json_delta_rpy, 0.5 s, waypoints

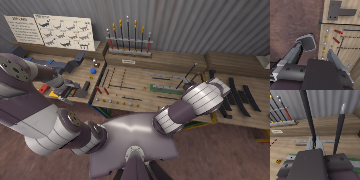R 390 -546 235, 96 -13 -23, -13 -99 -1, 11. L 332 319 362, 0 0 -100, 89 -46 0, 94. Base. Camera 6 -14 901, 48 -9 -87, -19 -98 0

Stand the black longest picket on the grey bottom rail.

{"right": {"position": {"x": -2.1, "y": 2.5, "z": -9.8}, "rotation": {"roll": 0.0, "pitch": -0.5, "yaw": 0.0}, "grip": 0.00}, "left": {"position": {"x": -0.1, "y": 0.2, "z": -0.1}, "rotation": {"roll": -0.1, "pitch": 0.0, "yaw": 0.0}}}
